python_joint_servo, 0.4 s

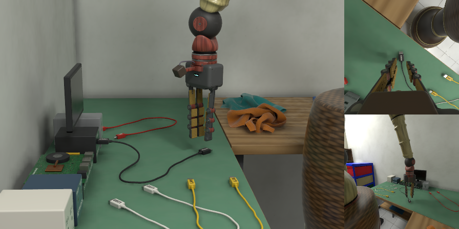R joints -21 10 39 109 1 21 117, 433 156 63, 0 1 -100, -99 12 0, 30. Torso joints 246. Base. Camera -336 1111 432, 65 -71 -26, -74 -68 0
arm.servo_j([-0.365, 0.182, 0.679, 1.905, 0.015, 0.369, 2.047])
arm.gripper.move(0.030)
torso.move(0.246)
base.move(0.000, 0.000, 0.000)

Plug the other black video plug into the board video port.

arm.servo_j([-0.372, 0.244, 0.711, 1.870, -0.020, 0.313, 2.078])
arm.gripper.move(0.033)
